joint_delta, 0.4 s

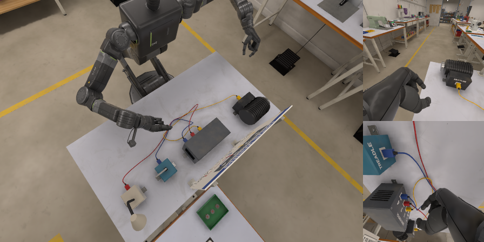R joints 43 58 -15 101 96 -78 156, 549 -280 138, 60 79 -12, -20 1 -98, 12, tips 15 28 124, 15 66 126, 6 43 74, -10 40 65, -22 39 59. L joints 89 95 -69 124 74 -52 82, 483 365 191, 33 -52 -79, -84 -54 0, 12, tips 15 -28 125, 15 -66 125, 6 -43 74, -10 -40 66, -21 -39 59. Torso joints 173. Base. Camera 752 -457 928, -23 29 -93, 64 77 9

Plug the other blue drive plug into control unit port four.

R490538535548538488535499t500500500i500500500m500500500r500500501l500500500 L500500500500500499500501t500500500i500500500m500500500r500500500l501500500 B500500500
